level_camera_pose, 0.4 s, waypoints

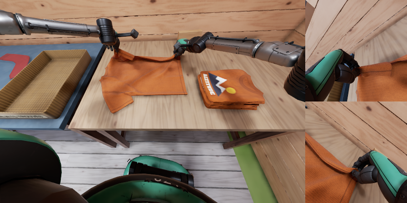R 134 377 583, -16 94 29, -19 -32 93, 0, tips 17 47 122, 22 60 126, 4 56 124, -12 53 122, -27 55 109. L -211 311 552, -19 94 29, 21 32 -92, 0, tips 15 -46 121, 19 -59 125, 4 -56 125, -12 -53 121, -28 -55 109. Base. Head 11 46. Camera 1220, -3 84 55, 100 4 0
R533594396484594529481468593000t500500500i500500500m500500500r500500500l500500500 L447578388481594529521532408000t500500500i500500500m500500500r500500500l500500500 B500500500 E500500

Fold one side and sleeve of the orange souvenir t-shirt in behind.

R533595393487596526473471592000t501523487i498482492m500495497r500501500 L447585379486596524533528410000t504477488i501517494m500507496
